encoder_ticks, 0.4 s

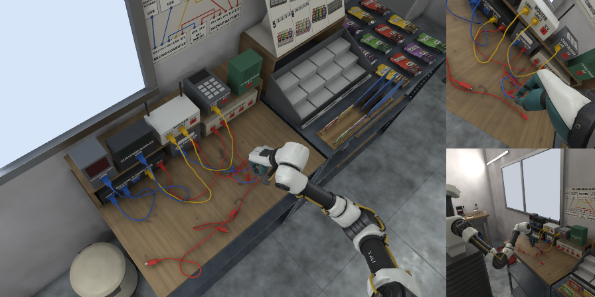R joints 19 47 113 40 -91 23, 477 -420 959, -9 1 -100, 99 -14 -9, 0, tips 16 41 125, 17 52 126, 6 45 63, -10 43 56, -22 42 51. Torso joints 332. Base. Camera 327 85 1967, 26 -44 -86, -82 -57 5
2259,2583,3331,2504,1007,2310,0,16,41,125,17,52,126,6,45,63,-10,43,56,-22,42,51,332,0,0,2048

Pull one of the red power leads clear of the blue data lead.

2283,2580,3314,2522,959,2308,0,17,63,115,20,32,117,6,45,63,-10,43,55,-21,41,51,332,0,0,2048
